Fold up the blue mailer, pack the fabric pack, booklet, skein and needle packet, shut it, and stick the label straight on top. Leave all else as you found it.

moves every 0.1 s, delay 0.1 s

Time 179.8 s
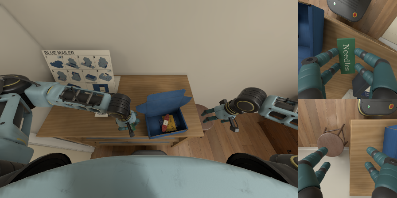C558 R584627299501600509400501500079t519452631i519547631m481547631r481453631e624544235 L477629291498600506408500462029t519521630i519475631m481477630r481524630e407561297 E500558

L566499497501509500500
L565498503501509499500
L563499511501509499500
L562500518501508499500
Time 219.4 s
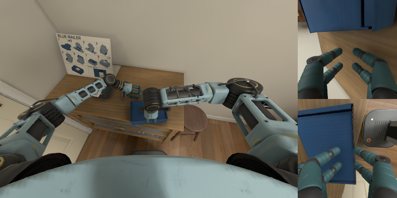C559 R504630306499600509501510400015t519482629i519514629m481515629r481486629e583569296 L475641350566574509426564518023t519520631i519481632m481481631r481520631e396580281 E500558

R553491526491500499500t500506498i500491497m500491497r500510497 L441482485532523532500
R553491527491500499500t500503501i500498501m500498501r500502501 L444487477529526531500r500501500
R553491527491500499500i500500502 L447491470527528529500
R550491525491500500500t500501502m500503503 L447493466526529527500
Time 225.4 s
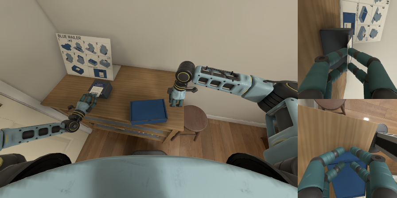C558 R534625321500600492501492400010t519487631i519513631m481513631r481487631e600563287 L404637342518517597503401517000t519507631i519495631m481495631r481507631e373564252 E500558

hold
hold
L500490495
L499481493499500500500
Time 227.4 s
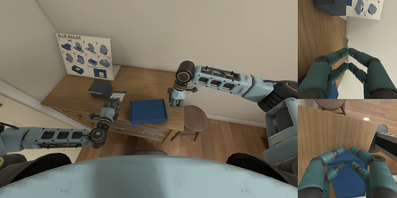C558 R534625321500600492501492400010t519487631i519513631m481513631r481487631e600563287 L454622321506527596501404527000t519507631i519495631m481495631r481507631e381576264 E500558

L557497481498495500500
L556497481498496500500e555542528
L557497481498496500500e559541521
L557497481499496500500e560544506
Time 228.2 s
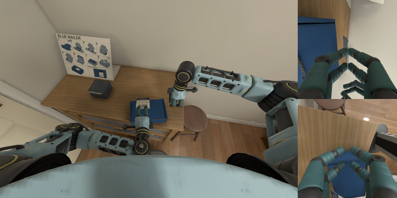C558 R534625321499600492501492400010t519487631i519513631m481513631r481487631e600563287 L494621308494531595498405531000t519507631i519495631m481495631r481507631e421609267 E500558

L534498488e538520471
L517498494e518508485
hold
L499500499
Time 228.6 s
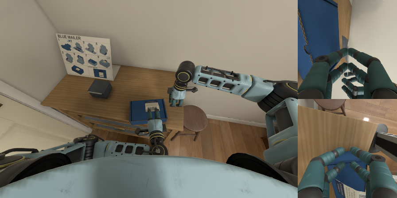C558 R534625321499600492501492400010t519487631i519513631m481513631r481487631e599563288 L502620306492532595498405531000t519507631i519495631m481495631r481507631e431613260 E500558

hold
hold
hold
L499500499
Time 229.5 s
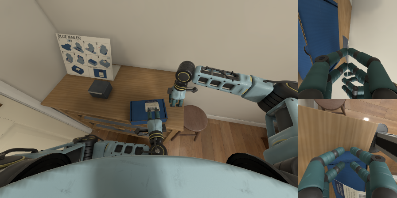C558 R534625321499600492501492400010t519487631i519513631m481513631r481487631e600563287 L502621306493531595498405531000t519507631i519495631m481495631r481507631e431613260 E500558

R477499514500496499500t500504498i500493497m500493497r500508497 L496510502e497502493
R469499519500494500500t500504500i500495500m500495500r500505500 L495514503
R469499519500494500500t500504500i500496500m500496500r500505500 L495516502i500512494m500511495r500488494
R478499513i500498501m500498501r500503501 L497516500
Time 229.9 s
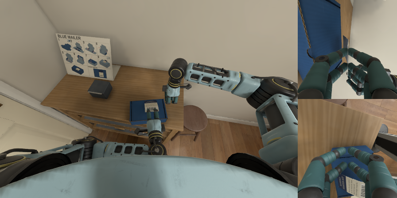C558 R525625327501600491507491401001t519491631i519508631m481509631r481492631e591564294 L501625307492531595497405531000t519507631i519495631m481495631r481507631e430614257 E500558

R487500505t500504500i500496500m500496500r500504500 L499516497
R482502499i500496500m500496500r500503500 L500516496
R470505496i500498500m500498500r500501500 L501515495
R460507496t500503499i500494498m500494498r500507498 L500510497
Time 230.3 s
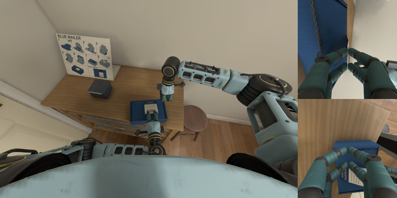C558 R518626328501600491509491401000t519493631i519507631m481507632r481493632e584565297 L501631306492531595498405531000t519507631i519495631m481495631r481507631e429614256 E500558

R456510496r500507497 L499505498
R457514495m500494497r500507497
R462518495
R475519496
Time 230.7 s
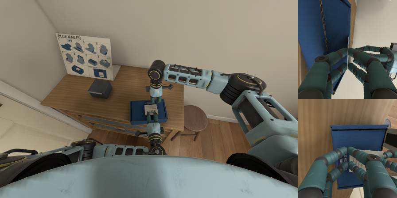C558 R504631327501600491508491401000t519493631i519506631m481507631r481495631e572568300 L501632306492531595497405531000t519507631i519495631m481495631r481507631e429614256 E500558

R488517497t500503499
R497516498
R500514499
R500511499t500505497i500491495m500490495r500509495
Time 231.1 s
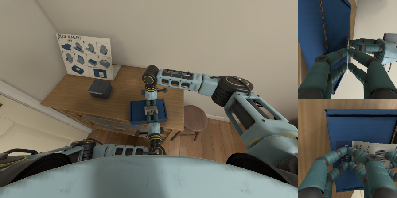C558 R500635327501600491508491401000t519494631i519506631m481508631r481496631e569571300 L501632306492531595497405531000t519507631i519495631m481495631r481507631e429614256 E500558

Rt500512494i500480489m500479489r500519490
Rt500517491i500471482m500470482r500527483
hold
hold
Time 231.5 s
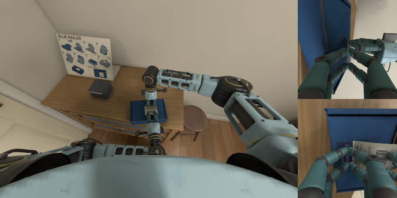C558 R500636327500600492508492401000t519496629i519505631m481507631r481497630e569571301 L501632306492531595498405531000t519507631i519495631m481495631r481507631e429614257 E500558

hold
L500497500
L500495500t500493497i500509496m500509496r500491496
L500495499t500498499i500503499m500503499r500497499
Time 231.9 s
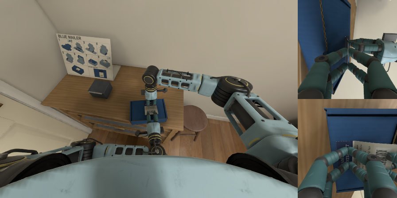C558 R500636327500600491508491401000t519496629i519505631m481507631r481497630e569571301 L501632306492531595498405531000t519507631i519495631m481495631r481507631e429614257 E500558

Lt500501500i500499500m500499500r500501500
Lt500503500i500497500m500497500r500503500
Lt500505500i500495500m500495500r500505500
Lt500509500i500488499m500488499r500511500
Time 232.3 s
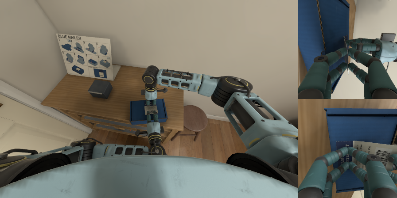C558 R500636328500600491508491401000t519496629i519505631m481507631r481497630e569571301 L501631306492531595497405531003t519510631i519491632m481492632r481510631e429614257 E500558

Li500488498m500490499r500507500
Li500490498m500494500
Lm500498500
hold
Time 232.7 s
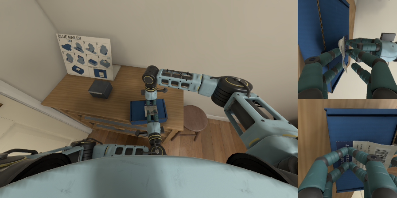C558 R500636327500600491508491401000t519496629i519505631m481507631r481497630e569571301 L501631306492531595497405531022t519517631i519479631m481483631r481517631e429614257 E500558

Li500500499
Li500502500
hold
Li500503500
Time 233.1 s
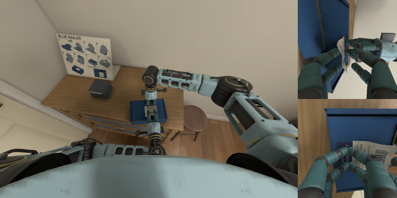C558 R500636327500600491508491401000t519496629i519505631m481507631r481497630e569571301 L501631306492531595497405531022t519517631i519479630m481482631r481517631e429614257 E500558

Li500503500
Li500504500
hold
Li500503500
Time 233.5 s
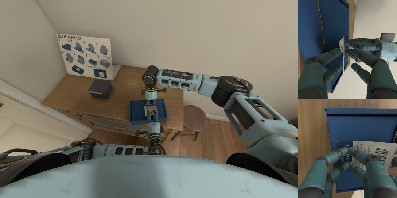C558 R500636328500600491508491401000t519496629i519505631m481507631r481497630e569571301 L501631306492531595497405531019t519517631i519482631m481483631r481517631e429614257 E500558

L499500501
hold
hold
L500499497i500501501
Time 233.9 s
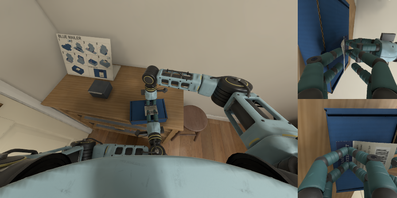C558 R500636328500600492508492401000t519496629i519505631m481507631r481497630e569571301 L501631306492531595497405531017t519517631i519484631m481483631r481517631e429614257 E500558

L500499493i500500501
L501499489
L501498485e502503488
L501498482i500504498e503504484
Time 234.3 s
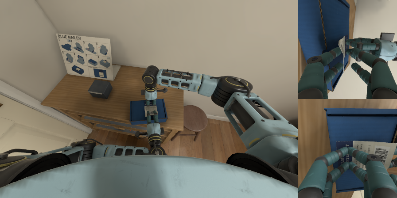C558 R500636327500600491508491401000t519496629i519505631m481507631r481498630e568571300 L501631304492531595497405531021t519517631i519479634m481483631r481517631e429615255 E500558

L501497479e503505480
L501496475i500506497e504505476
L499494475i500503498e501505471
L483494482i500500499e484502468
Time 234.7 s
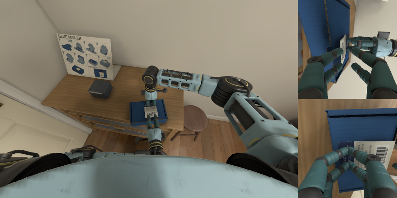C558 R500636327500600491509491401000t519496629i519505631m481507631r481498630e569571301 L502630298492531595497405531017t519517631i519484631m481483631r481517631e430616250 E500558

R502508500e500499500 L463494489i500499500e464496474
R502501500 L448494494e450489484
R502494497 L444493495e445483493
R503493482 L444493496501499500500
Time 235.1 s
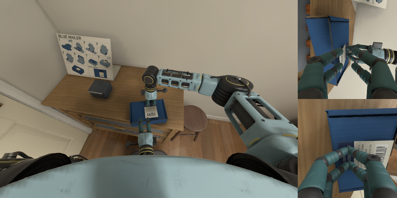C558 R500635327500600491509491401000t519496630i519505631m481507631r481498630e569570301 L489627293493532594497405532017t519517631i519484631m481483631r481517631e420615241 E500558

R504494467i500473482 L447493495
R504501467t500516491r500526483 L463495495
R502506481 L481497496
R501510494
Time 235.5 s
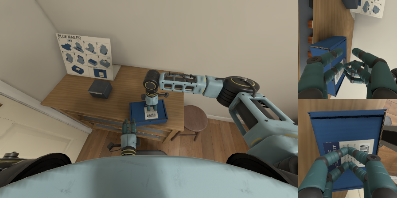C558 R501635318501600492508492401000t519495630i519505631m481507631r481497630e574571300 L473625291492532595497405531017t519517631i519484631m481483631r481517631e401606239 E500558

R501510499
R501507499
R501507499t500510495i500481489m500479488r500518490
Rt500515491i500474483m500472482r500525483 L500500500
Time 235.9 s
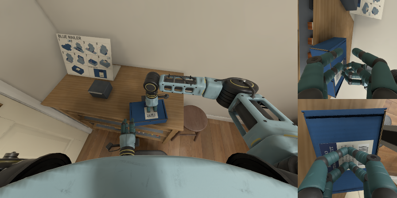C558 R501636318500600492508492401000t519495630i519505631m481507631r481497630e573571300 L472625291492531595497405531017t519517631i519484631m481483631r481517631e401607239 E500558

R501506499t500516491i500473482m500471481
R501499499m500471482
R501493496
R502492481
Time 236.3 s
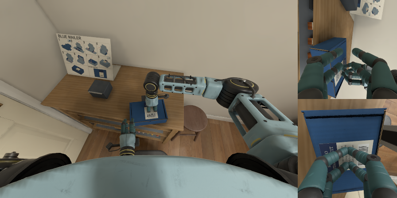C558 R501635317500600491508491401000t519496629i519505631m481507631r481497630e573571299 L472625291492531595497405531017t519517631i519484631m481483631r481517631e401607239 E500558

R503493467
R503501469
R502506482
R501510494
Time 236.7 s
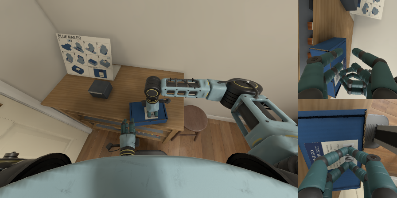C558 R502635308501600492508492401000t519496629i519505631m481507631r481497630e576572299 L472625291492531595497405531017t519517631i519484631m481483631r481517631e401607239 E500558

R501510499
R500507500t500513493i500477485m500475485r500522486
Rt500506497i500486492m500484492r500512493
Ri500487493m500485493r500511494
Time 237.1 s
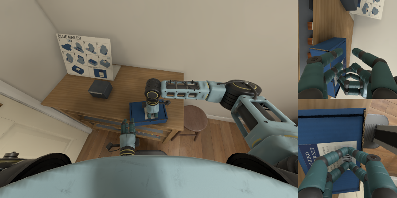C558 R502636308500600491509491401000t519495629i519506631m481507631r481497630e576573299 L472625291492531595497405531017t519517631i519484631m481483631r481517631e401607239 E500558

Rt500512493i500477486m500476485r500521487
Rt500515492i500473483m500472482r500525484
hold
Rt500516492i500472483m500471482r500526484
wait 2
R501486499 Lt500511500i500488500m500489500r500511500
R503469499i500473483r500525484
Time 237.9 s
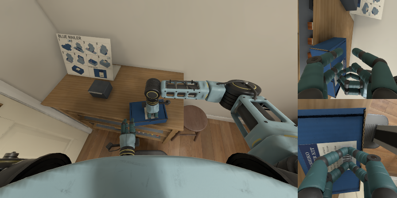C558 R502636308501600491508491401000t519496630i519505631m481507631r481497630e576572298 L472625291492531595497405531022t519519631i519481631m481481631r481519631e401607239 E500558

R517462499t500510494i500480488m500479488r500518489 Lm500491500
R534469497t500500499i500495496m500493496r500503497 Li500496500
R546478496t500488502i500511500m500509500r500486501e543483486
R551481496t500492502i500508501m500506500r500490501
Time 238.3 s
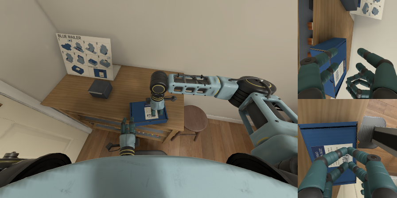C558 R509625308500600492508492401000t519494630i519506630m481508631r481496630e582568297 L472625291492531595497405531039t519528631i519472631m481472631r481528631e401606239 E500558

R551482497t500485501i500516501m500515500r500483501
R550482497t500495500i500507500m500506500r500493500
R550482497t500487500i500514500m500514500r500486500
R547483497t500491500m500510500r500490500
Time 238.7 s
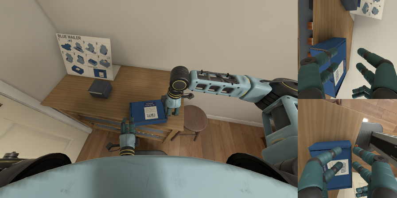C558 R529618307500600492508492401025t519479631i519520631m481520631r481480631e601561287 L472625291492531595497405531039t519528631i519472631m481472631r481528631e400606239 E500558

R533488497
R517494498
hold
hold
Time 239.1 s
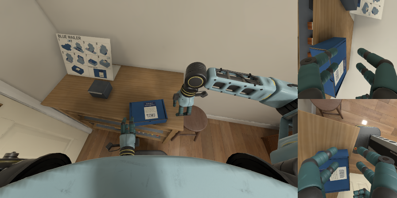C558 R537615306500600492508492401040t519472631i519528631m481528631r481472631e607559281 L472625291492531595497405531039t519528631i519472631m481472631r481528631e400606239 E500558

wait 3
L500500498
R499499499 L500500498
hold
hold
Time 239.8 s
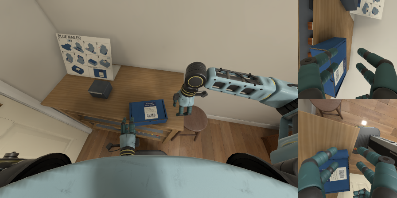C558 R537615306501600491508491401040t519472631i519528631m481528631r481472631e607559281 L472625291492531595497405531039t519528631i519472631m481472631r481528631e401607239 E500558

hold
L507516491t500499500i500501500m500501500r500499500
L514533484t500496499i500506499m500507499r500494499
L518545485t500495500i500505500m500505500r500495500
L517547492t500497499i500504499m500505499r500496499
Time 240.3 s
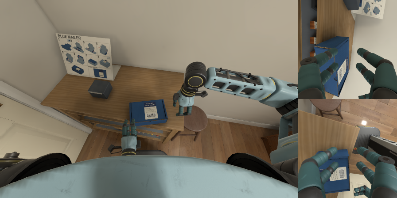C558 R537615306501600491508491401040t519472631i519528631m481528631r481472631e607559281 L474630289492531595497405531037t519527631i519474631m481473631r481527631e403608237 E500558

L514541502t500497500i500503500m500504500r500497500
L511533508i500503500r500497500
L507520512t500495499i500508498m500508498r500492498
L505510514t500496500i500504500m500504500r500496500e505502510
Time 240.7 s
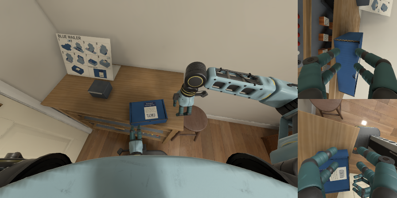C558 R537615306501600491508491401040t519472631i519528631m481528631r481472631e607559282 L480645288491530595497405530028t519522631i519478631m481479631r481522631e410612237 E500558

L503503515i500503501m500504501r500497501
L503500517t500497501i500502501m500502501r500498501
L503499517t500497501i500503501m500504501r500497501
L503499516t500496500i500504500m500503500r500496500
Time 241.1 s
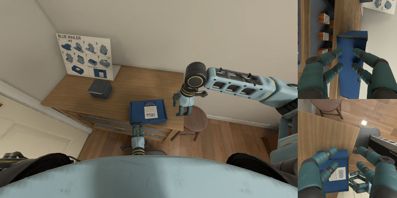C558 R537615306501600491508491401040t519472631i519528631m481528631r481472631e607559281 L482648295492531595497405531018t519518631i519483631m481484631r481516631e412613241 E500558

L501500511t500499500i500502500r500499500
Lt500496499i500507498m500507498r500493498
Lt500493497i500511496m500512495r500489496
L500499499t500492497i500512495m500513495r500488495
